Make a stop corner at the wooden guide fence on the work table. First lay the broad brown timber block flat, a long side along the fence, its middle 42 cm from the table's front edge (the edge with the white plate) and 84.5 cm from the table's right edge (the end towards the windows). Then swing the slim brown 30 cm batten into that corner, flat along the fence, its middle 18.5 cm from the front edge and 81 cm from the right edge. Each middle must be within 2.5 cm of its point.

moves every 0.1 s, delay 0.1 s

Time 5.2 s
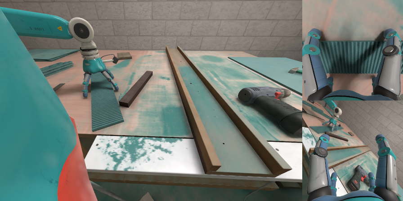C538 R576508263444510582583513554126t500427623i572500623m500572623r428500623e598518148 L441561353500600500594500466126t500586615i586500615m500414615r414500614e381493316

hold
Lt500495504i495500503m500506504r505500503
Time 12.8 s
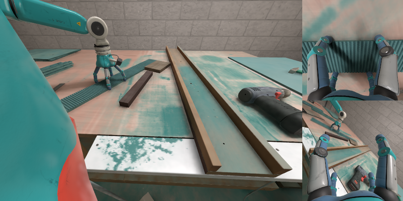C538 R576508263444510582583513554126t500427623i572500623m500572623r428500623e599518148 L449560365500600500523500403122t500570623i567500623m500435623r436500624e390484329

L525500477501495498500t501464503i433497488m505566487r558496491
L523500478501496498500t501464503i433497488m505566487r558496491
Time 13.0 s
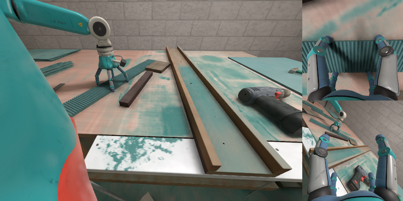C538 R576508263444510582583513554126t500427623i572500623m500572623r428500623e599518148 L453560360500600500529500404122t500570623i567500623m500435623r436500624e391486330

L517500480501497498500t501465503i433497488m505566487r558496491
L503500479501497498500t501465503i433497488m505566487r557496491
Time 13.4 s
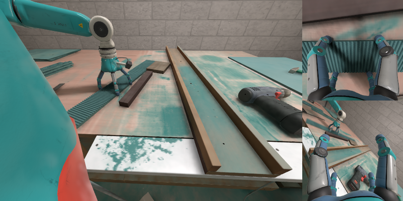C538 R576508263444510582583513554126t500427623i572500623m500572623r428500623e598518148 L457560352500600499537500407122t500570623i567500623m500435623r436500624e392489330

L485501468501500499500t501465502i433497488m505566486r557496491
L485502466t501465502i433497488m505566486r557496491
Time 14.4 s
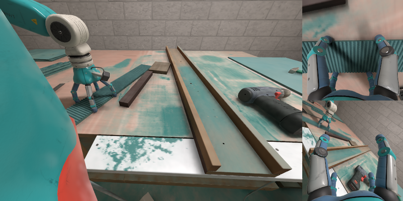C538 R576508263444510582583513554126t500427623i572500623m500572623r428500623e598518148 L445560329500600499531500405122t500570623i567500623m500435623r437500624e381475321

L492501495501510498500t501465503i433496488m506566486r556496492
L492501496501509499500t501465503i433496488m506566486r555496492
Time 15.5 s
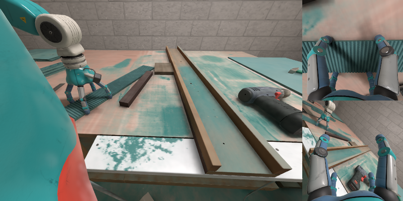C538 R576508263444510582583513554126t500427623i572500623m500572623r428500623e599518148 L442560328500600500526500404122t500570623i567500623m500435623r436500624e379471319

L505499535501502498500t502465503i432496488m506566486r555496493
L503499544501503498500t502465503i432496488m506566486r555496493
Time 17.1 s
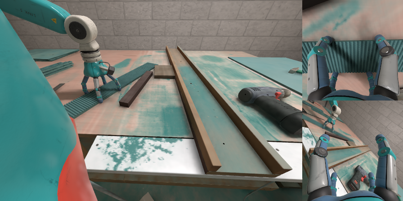C538 R576508263444510582583513554126t500427623i572500623m500572623r428500623e599518148 L447560342500600500523500403123t500570623i566500623m500434623r437500624e385474325

Lt502465503i433496488m507567486r553495494
Lt502465503i433496488m507568486r552495494
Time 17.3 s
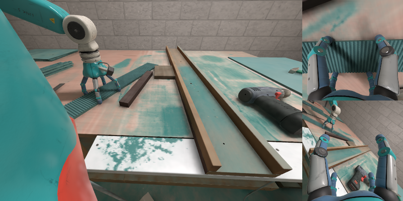C538 R576508263444510582583513554126t500427623i572500623m500572623r428500623e599518148 L447560341500600500523500403123t500570623i566500624m500434623r436500624e385473325

Lt502465503i433496487m507568486r552495494
L503500495501510498500t502465503i433496487m507568486r552495494
L502500498501505498500t502465503i433496487m507568486r552495494
L500500500501499498500t502466503i433496488m507568486r552495494
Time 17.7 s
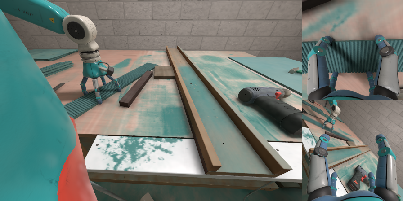C538 R576508263444510582583513554126t500427623i572500623m500572623r428500623e599518148 L447560341500600500523500403123t500570623i566500624m500434623r436500624e385473325

L498500503501493498500t502466503i433496488m507567486r553495494
L496500506501488499500t502466503i433496488m507567486r553495494
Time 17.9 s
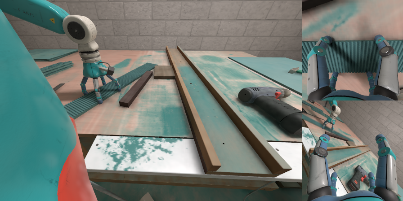C538 R576508263444510582583513554126t500427623i572500623m500572623r428500623e598518148 L447560341500600500524500403122t500570623i567500623m500434623r436500624e385473325

L495500506501485499500t502466503i432496488m507567486r552495494
L495500507501483498500t502466503i432496488m507567486r552495494
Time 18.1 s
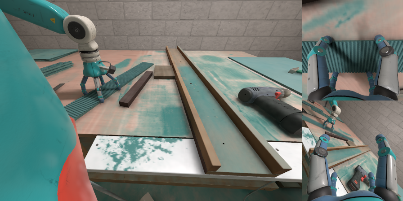C538 R576508263444510582583513554126t500427623i572500623m500572623r428500623e598518148 L447560342500600500532500405122t500570623i567500623m500435623r436500624e384473325

L494501507501482498500t502466503i432496487m507567485r552495494
L493501507501482498500t502466503i432495487m507567485r552495494
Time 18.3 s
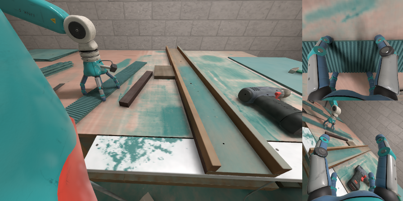C538 R576508263444510582583513554126t500427623i572500623m500572623r428500623e598518148 L445560344500600500546500411122t500570623i567500623m500435623r436500624e384474324

L492501507501482499500t502466503i432495487m508567485r552495494
L491501508501482499500t502466503i432495487m508567485r552495494
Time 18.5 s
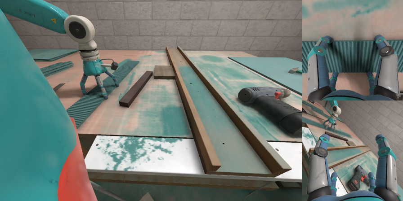C538 R576508263444510582583513554126t500427623i572500623m500572623r428500623e598518148 L444560346500600500558500418122t500570623i567500623m500435623r436500624e383474324

L491501508501482498500t502466503i432495487m508567485r552495494
L491501508501482498500t502466503i432495487m508567485r552495494
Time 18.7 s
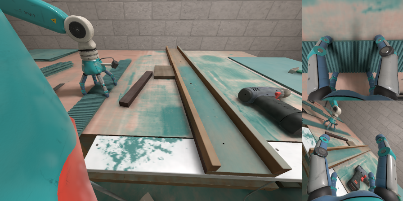C538 R576508263444510582583513554126t500427623i572500623m500572623r428500623e598518148 L442560348500600499568500427122t500570623i567500623m500435623r436500624e383474323

L492501508501482499500t502466503i432495487m508567485r552495494
L494501508501483499500t502466503i432495487m508567485r552495494
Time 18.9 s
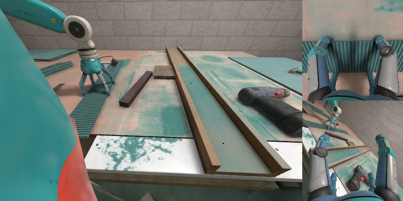C538 R576508263444510582583513554126t500427623i572500623m500572623r428500623e598518148 L441560349501600499575499434122t500570623i567500623m500435623r436500624e382474322

L498501507502484499500t502467503i432495487m508567485r552495494
L501500504502486499500t502467503i432495487m508567485r552495494
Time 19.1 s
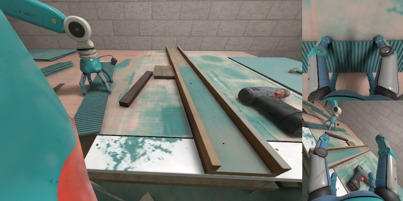C538 R576508263444510582583513554126t500427623i572500623m500572623r428500623e598518148 L439560351500600499583499444122t500570623i567500623m500435623r436500624e381475322

L504500503501488499500t502467503i432495487m508567485r552495494
L504501502501491499500t502467503i432495487m508567485r552495494
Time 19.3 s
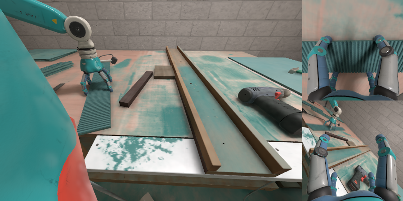C538 R576508263444510582583513554126t500427623i572500623m500572623r428500623e598518148 L439560352500600500590500455122t500570623i567500623m500435623r436500624e382476322

Lt502467503i432495487m508567485r552495494
Lt502467503i432495487m508567485r552495494
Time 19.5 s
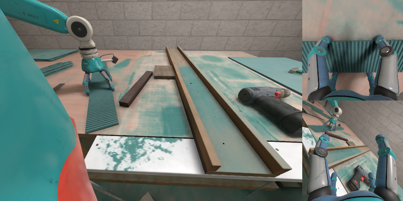C538 R576508263444510582583513554126t500427623i572500623m500572623r428500623e598518148 L440560353500600499592500461122t500570623i567500623m500435623r436500624e382477322

Lt502467503i432495487m508567485r551495494
Lt502467503i432495487m508567485r551494494
L500499500500500500500t502467503i432495487m508568485r551494494
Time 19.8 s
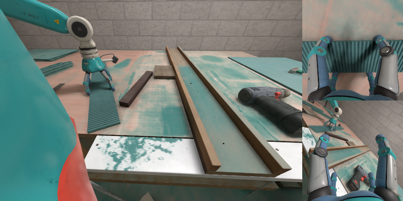C538 R576508263444510582583513554126t500427623i572500623m500572623r428500623e598518148 L440560353500600499592500462122t500570623i567500623m500435623r436500624e382477322

Lt502467503i432495487m508568485r551494494
Lt502467503i432495487m508568485r551494494
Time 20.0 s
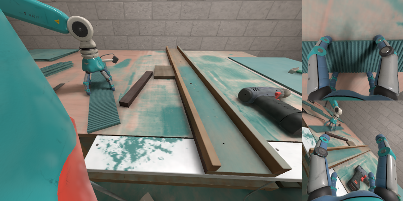C538 R576508263444510582583513554126t500427623i572500623m500572623r428500623e598518148 L440560353500600499592500462122t500570623i567500623m500435623r436500624e382477322

Lt502467503i432495487m508568485r551494494
Lt502473504i444497495m505559492r542497499
Lt501490503i478498504m503522503r516498503
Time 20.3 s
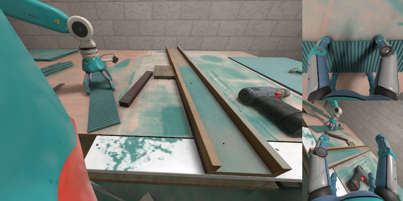C538 R576508263444510582583513554126t500427623i572500623m500572623r428500623e598518148 L440560353500600499592500462122t500570623i567500623m500434623r436500624e382477322

Lt500501500i501500500m500499500r499500500
Lt500502500i502500500m500498500r498500500
Lt500502500i502500500m500498500r497500500
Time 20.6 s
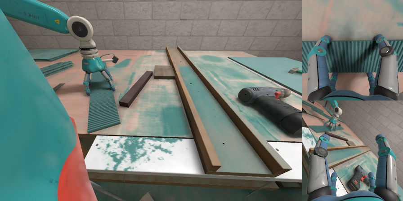C538 R576508263444510582583513554126t500427623i572500623m500572623r428500623e598518148 L440560353500600499592500462126t500572623i569500623m500432623r434500623e382477322

Lt500503500i502500501m500497501r497500501
Lt500507497i508500497m500491498r489500497
Lt500506496i509500496m500490496r488500496
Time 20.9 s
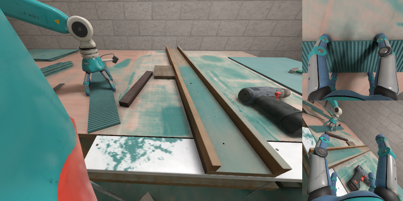C538 R576508263444510582583513554126t500427623i572500623m500572623r428500623e598518148 L440560353500600499593500462126t500575623i572500623m500428623r430500623e382477322

Lt500502498i505500497m500495497r493500497
Lr498500499
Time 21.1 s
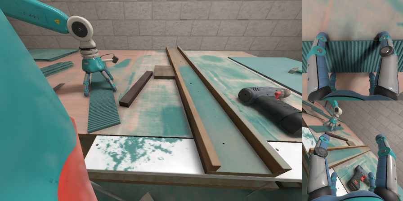C538 R576508263444510582583513554126t500427623i572500623m500572623r428500623e598518148 L440560353500600499592500462126t500579620i578500620m500422621r422500621e382477322

hold
hold
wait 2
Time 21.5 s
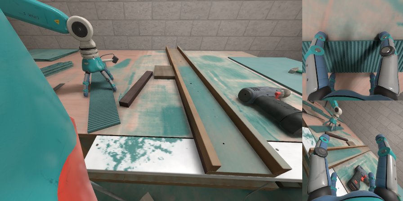C538 R576508263444510582583513554126t500427623i572500623m500572623r428500623e598518148 L440560353500600499592500462126t500578620i578500620m500422620r422500620e382477322

L500487499501499499500
L502475498502499498500
